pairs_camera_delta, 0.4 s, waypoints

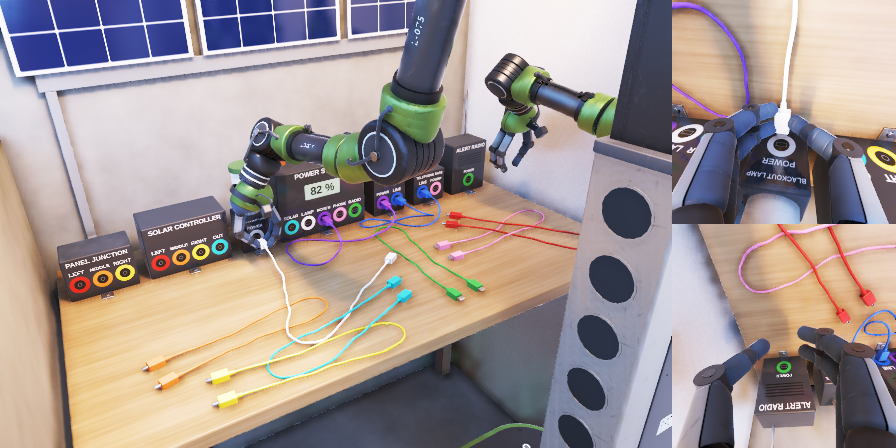R 423 -151 1268, -4 82 58, -88 24 -40, 31, tips 0 -24 145, 12 23 146, -12 23 147. L -165 38 1147, 10 83 55, -89 33 -33, 10, tips 0 12 144, 12 -15 146, -12 -15 147. Base. Camera 584, -4 -89 -45

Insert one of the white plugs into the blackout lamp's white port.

R: position x=+0 y=+0 z=+0 grip=+1 thumb thumb_x=+0 thumb_y=+0 thumb_z=+0 middle middle_x=+0 middle_y=+0 middle_z=+0 | L: position x=-6 y=-5 z=+10 rotation rx=-0.1 ry=-0.1 rz=+0.4 grip=-10 thumb thumb_x=+0 thumb_y=-35 thumb_z=-24 index index_x=+0 index_y=+36 index_z=-21 middle middle_x=+0 middle_y=+36 middle_z=-22 | base forward=+0 left=+0 turn_left=+0.0
